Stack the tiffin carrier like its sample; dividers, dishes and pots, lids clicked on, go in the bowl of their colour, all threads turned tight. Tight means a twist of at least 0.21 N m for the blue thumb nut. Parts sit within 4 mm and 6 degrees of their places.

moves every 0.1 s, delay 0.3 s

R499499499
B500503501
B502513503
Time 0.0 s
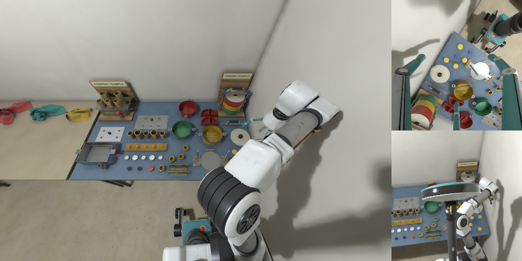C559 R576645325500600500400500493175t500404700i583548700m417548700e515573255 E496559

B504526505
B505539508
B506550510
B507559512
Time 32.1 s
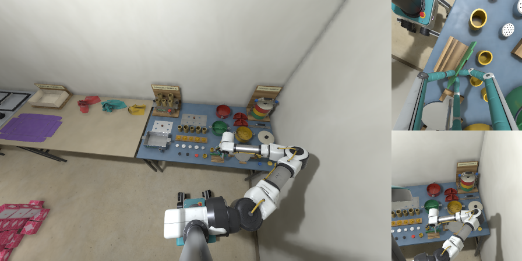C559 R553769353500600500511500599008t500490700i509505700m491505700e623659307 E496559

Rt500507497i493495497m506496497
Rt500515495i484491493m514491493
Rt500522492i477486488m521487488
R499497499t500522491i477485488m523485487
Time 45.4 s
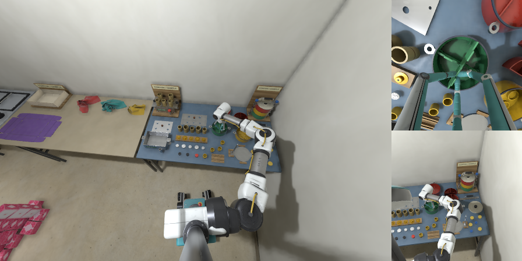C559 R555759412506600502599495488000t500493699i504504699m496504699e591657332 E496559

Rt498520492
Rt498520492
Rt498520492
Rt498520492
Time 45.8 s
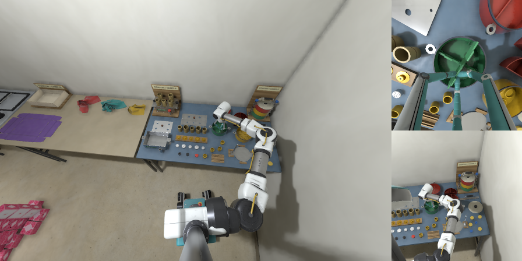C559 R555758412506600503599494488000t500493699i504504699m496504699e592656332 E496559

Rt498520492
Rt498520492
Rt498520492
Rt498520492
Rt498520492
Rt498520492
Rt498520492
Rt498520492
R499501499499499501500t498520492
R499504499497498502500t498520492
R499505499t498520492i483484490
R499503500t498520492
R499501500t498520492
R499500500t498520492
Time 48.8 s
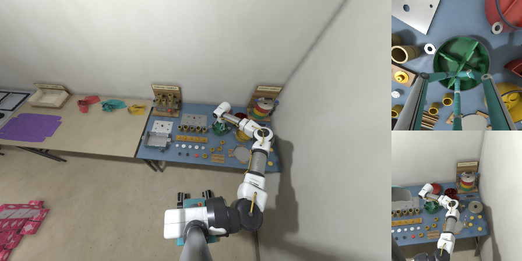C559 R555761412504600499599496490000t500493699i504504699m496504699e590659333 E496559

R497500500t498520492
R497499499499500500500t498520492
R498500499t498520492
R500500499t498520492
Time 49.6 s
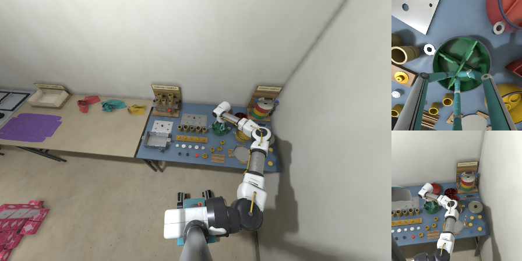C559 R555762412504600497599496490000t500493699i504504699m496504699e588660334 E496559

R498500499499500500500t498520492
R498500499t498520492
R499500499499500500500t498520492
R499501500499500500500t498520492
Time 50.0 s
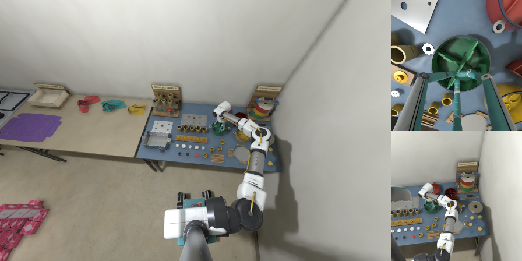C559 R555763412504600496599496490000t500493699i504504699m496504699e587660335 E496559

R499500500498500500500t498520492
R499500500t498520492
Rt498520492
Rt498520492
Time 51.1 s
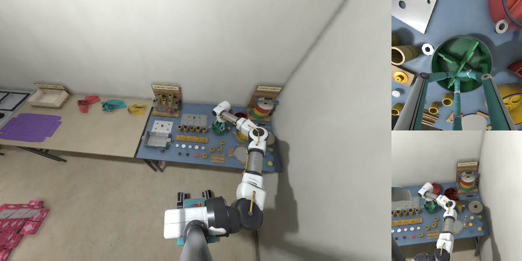C559 R555764413504600493599496490000t500493699i504504699m496504699e585662335 E496559

R494498500500499491500t498520492
R497499499500499497500t498520492
R501499499500500502500t498520492
R504498498501500508500t498520492m517481489e512499496
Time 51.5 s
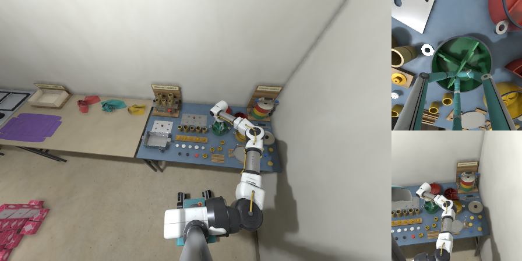C559 R554763413513599492599486491000t500493699i504504699m496504699e578661338 E496559

R506498498501501511500t498520492
R507498498502500514500t498520492
R507499498502500514500t498520492
R506499498501500512500t498520492
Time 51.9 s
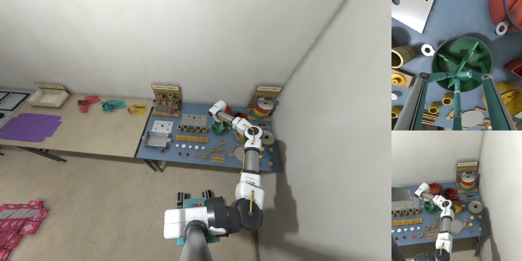C559 R555764413510599492599489491000t500493699i504504699m496504699e582661337 E496559

R504499498501501508500t498520492
R501499498500500503500t498520492m517482490
R497498498500500498500i477486488m522486488
R494498499499500493500
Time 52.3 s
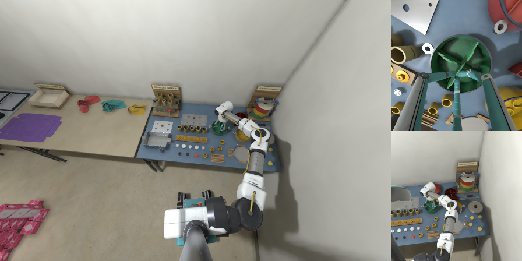C559 R556764413495600494599505491000t500493699i504504699m496504699e589662334 E496559

R492498499499500488500
R491498500499500486500i478485488
R491499499499499485500
R493499500499500488500
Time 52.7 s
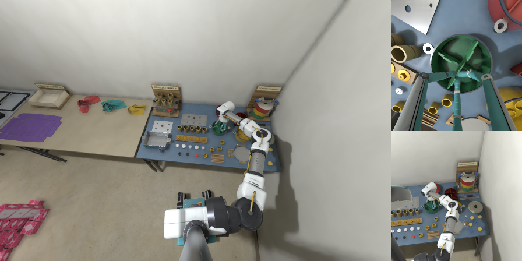C559 R555764413497600494600502490000t500493699i504504699m496504699e586662335 E496559

R495499499499500491500
R497498499500500497500
R500498498500500502500
R504498498501500508500
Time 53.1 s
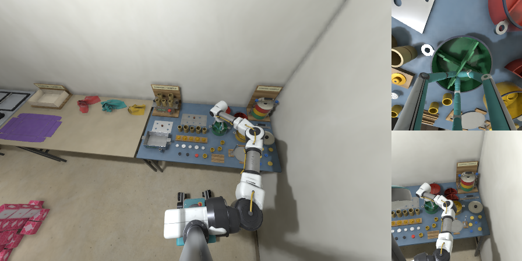C559 R554764413513599492599486491000t500493699i504504699m496504699e578662338 E496559

R506498498501500511500
R505498498501500509500
hold
hold
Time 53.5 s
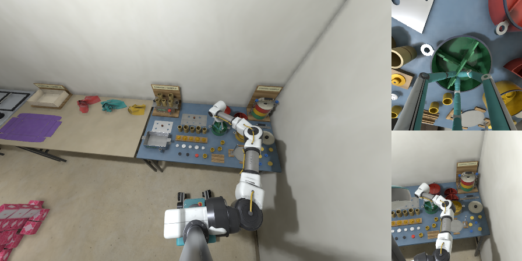C559 R555764413510599492599489491000t500493699i504504699m497504699e582662337 E496559

hold
R499502499501500500500
R499506499501499500500
R500509498502499500500e499503501
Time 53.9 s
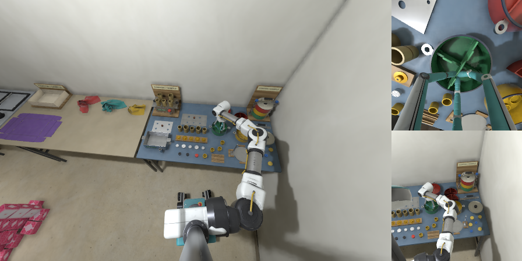C559 R555764413504600493599495491000t500493699i504504699m497504699e584662336 E496559

R500508499e498503501
R499504499501499500500
hold
hold
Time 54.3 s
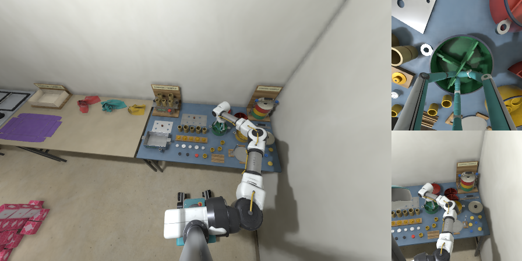C559 R555766413504600494600496492000t500493699i504504699m497504699e584662336 E496559

hold
Rt500515495i483489492m516489492
Rt500505499i494496498m506496498
Rt500499500i501500500m499500500
Ri501500500m499501500
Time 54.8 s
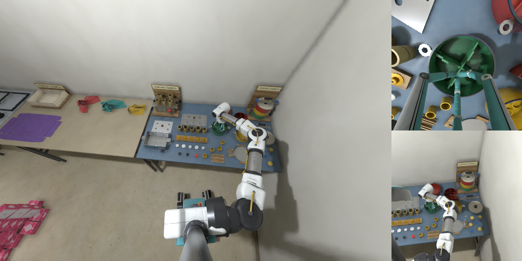C559 R555767413504600494600496492000t500493699i504504699m496504699e584662336 E496559

Rt500499499i501501499m499501499
Rt500498499i502501499m498501499
Rt500495500i505502500m495502500
Rt500495501i505501501m494501501
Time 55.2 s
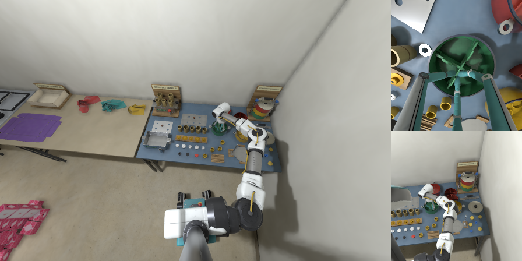C559 R555767413504600494600496492004t500491699i506506700m495506699e584662336 E496559

Rt500498501i505501501
R500493499
R500487499i505501501m499500500
R499478499
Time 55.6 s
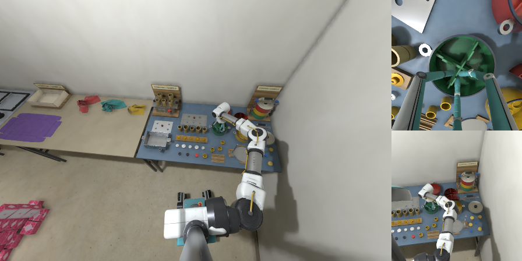C559 R555767413504600494600496492013t500486699i509507699m489507699e584662336 E496559

R499473498i501500500
R499473498i499500500
R499478498
R499486499
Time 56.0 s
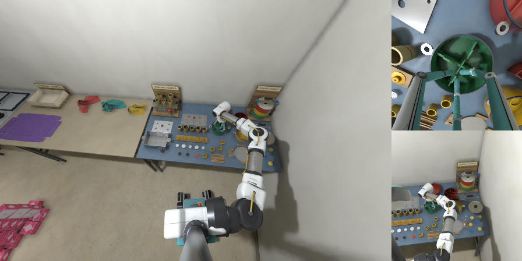C559 R555763413504600495600496492016t500486700i514508700m488507700e586660335 E496559

R499492499
hold
hold
hold
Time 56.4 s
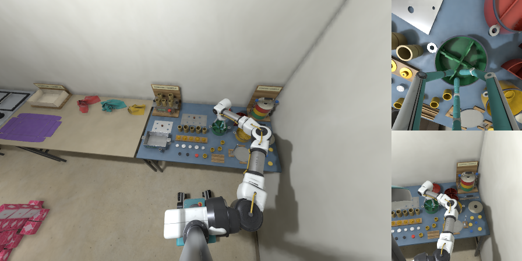C559 R555756413504600495600496492016t500486700i513508700m488507700e587657335 E496559

R504494506t500494500i504502500m495503500
R511490514t500489500i509505500m490505500
R523483525500497500500t500485500i513507500m487507500
R533480528500492500500
R544481516500479501500e495499502
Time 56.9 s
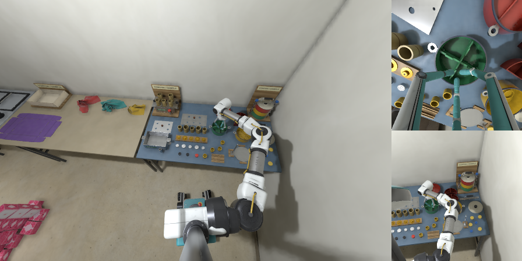C559 R556755414504600494600496492022t500482700i515509700m485509700e585657335 E496559

R550486497500465502500
R554491477500454502500
R553495466500449503500
R550497461499447503500e557496466
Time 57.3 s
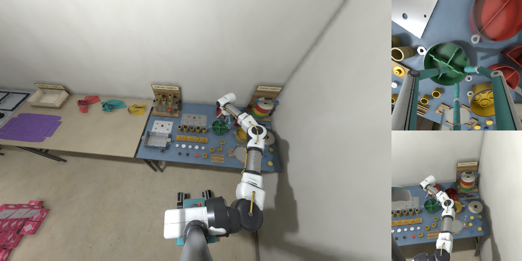C559 R568750422504600494600497507048t500470700i526515700m474515700e585657335 E496559

R549498461499447503500e552497464
R548498460499447503500e547498464
R548498460499447502500e543499463
R548498460499446502500e540501461
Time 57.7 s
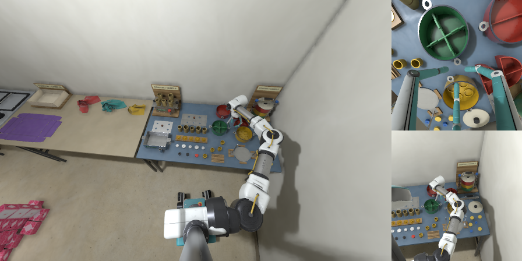C559 R586749412503600496579500561048t500469700i526515700m474515700e605655324 E496559

R548498461499446502500e536502461
R549499461499446502500e533503461
R549498461499447502500e530500460
R548498461500447502500
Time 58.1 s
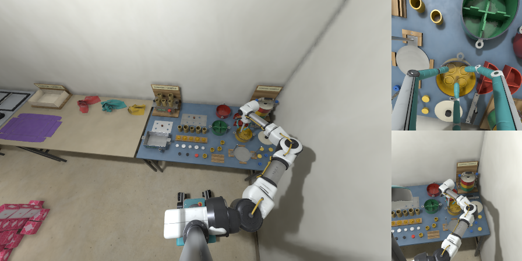C559 R603749399502600497527502596048t500469700i526515700m474515700e620654310 E496559

R548498460500447502500
R548499460500446501500
R549499460500446501500
R548499460500446501500
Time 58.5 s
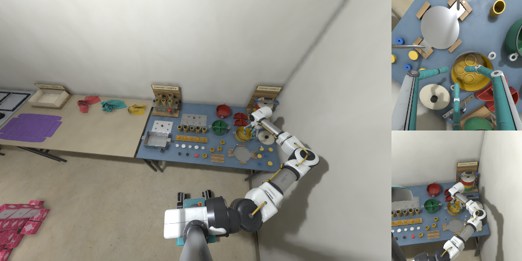C559 R619748386501600498465502594048t500469700i526515700m474515700e630655296 E496559

R546501459500448501500
R535509455500453500500
R520518452500460500500
R500527453500474500500
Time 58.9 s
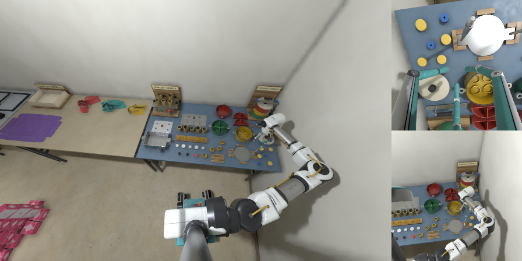C559 R636749373500600499416501555048t500469700i526515700m474515700e637656281 E496559

R485531458500487500500
R479527468
R482520477
R490511487
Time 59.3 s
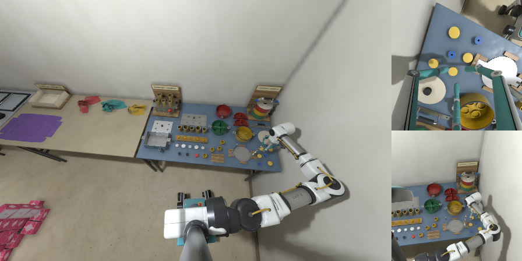C559 R642756358500600500401500515048t500469700i526515700m474515700e641658268 E496559

R495504494
hold
hold
hold
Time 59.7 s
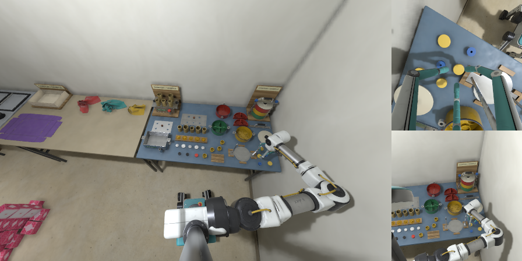C559 R637763351500600500401500513048t500469700i526515700m474515700e641659264 E496559

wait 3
R498505499
R498511499
R498519499501500500500
R498522499
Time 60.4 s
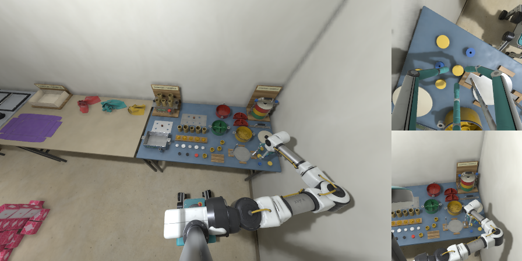C559 R637763351500600500401500513048t500469700i526515700m474515700e641659264 E496559

R498521499
R498516498
R499509499
hold
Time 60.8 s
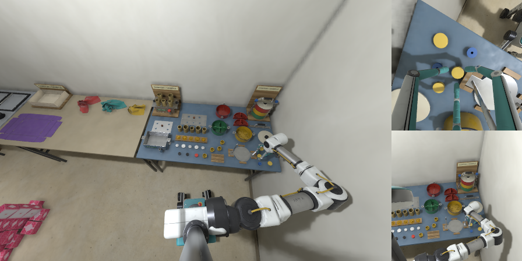C559 R637771351500600500401500513048t500469700i526515700m474515700e641660266 E496559

hold
hold
Rt500503500i497498500m503499500
Rt500505500i495497500m505498500
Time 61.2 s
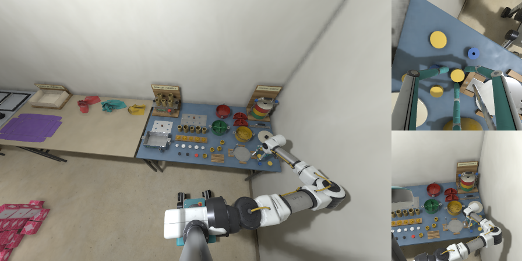C559 R637773351500600500401500513048t500469700i527515700m474515700e641660267 E496559

Rt500505500i495497500m505497500
Rt500505500i495497500m504497500
Rt500505500i495497500m504497500
Rt500505500i495497500m505497500
Rt500501499i498499499m502499499
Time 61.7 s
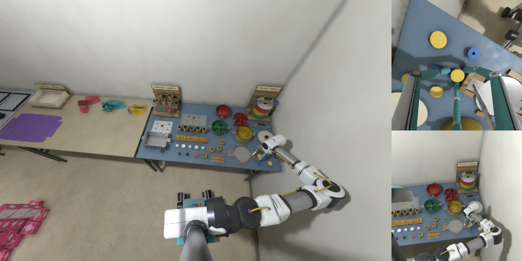C559 R637773351500600500401500513036t500476700i521512700m479512700e641660267 E496559

Rt500513496i482490494m517491494
Rt500525490i467481485m533482485
Rt500534486i457476477m543476478
R499497499t500532487
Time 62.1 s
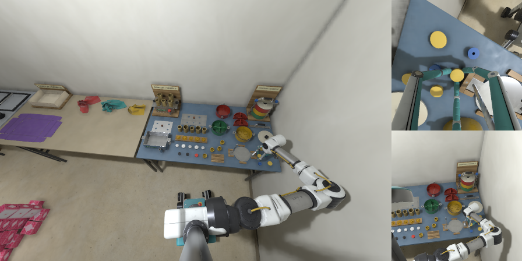C559 R637773351500600500401500513032t500479699i520511700m480511700e641660267 E496559

R499489500t500530488i457476478m542474478
R499479501
R499464507
R499453513
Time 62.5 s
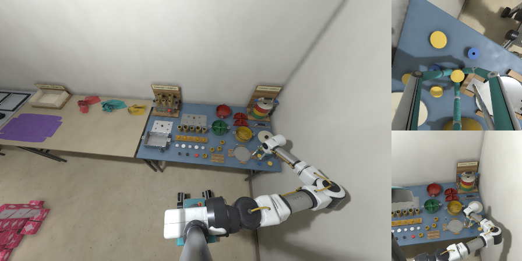C559 R637773351500600500401500513029t500481698i519511699m481512699e641660267 E496559

R498443519
R498438522
R498436522
R499435522
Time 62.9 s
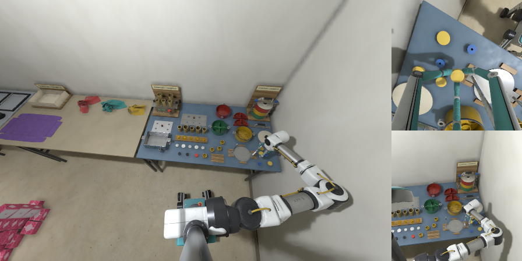C559 R637759355500600501401500513029t500481698i518511699m481511699e641658266 E496559

R497435522
R491437522
R474449517
R456464512
